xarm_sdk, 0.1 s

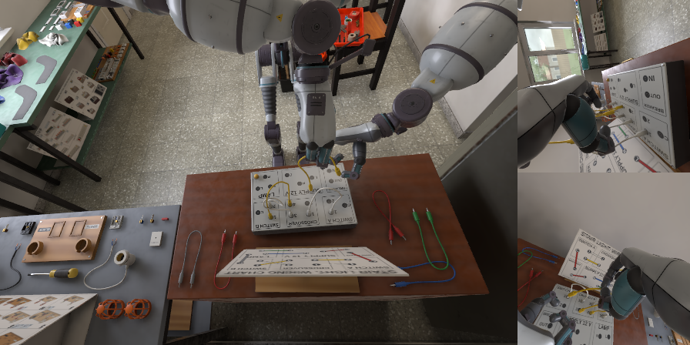R 723 44 319, 1 0 -100, 99 -17 1, 0, tips 24 49 134, 29 65 136, 9 56 79. L 697 96 167, 71 -46 -54, 57 82 6, 28, tips 24 -25 133, 25 -92 135, 9 -55 92. Base. Camera 1030 -27 799, -49 -12 -86, 3 99 -16
right.set_servo_cartesian([722.6, 44.5, 318.9, 179.5, -0.1, 80.2])
right.set_gripper_position(0)
right.move_thumb(24.2, 49.3, 134.3)
right.move_index(28.7, 65.0, 135.8)
right.move_middle(8.9, 55.5, 78.6)
left.set_servo_cartesian([697.3, 96.0, 167.3, 173.4, 57.3, 139.3])
left.set_gripper_position(202)
left.move_thumb(24.1, -24.5, 133.0)
left.move_index(24.5, -91.6, 135.1)
left.move_middle(8.8, -54.8, 92.4)
base.move(0.0, 0.0, 0.0)

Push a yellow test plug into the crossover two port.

right.set_servo_cartesian([723.8, 44.3, 318.1, 179.6, -0.1, 80.2])
right.move_thumb(26.9, 67.1, 123.2)
right.move_index(30.7, 49.4, 125.6)
right.move_middle(8.9, 55.3, 78.5)
left.set_servo_cartesian([698.5, 95.9, 166.8, 173.5, 57.3, 139.4])
left.set_gripper_position(203)
left.move_thumb(24.1, -24.4, 133.0)
left.move_index(24.9, -91.6, 135.0)
left.move_middle(8.8, -54.8, 92.5)
base.move(0.2, 0.0, 0.0)
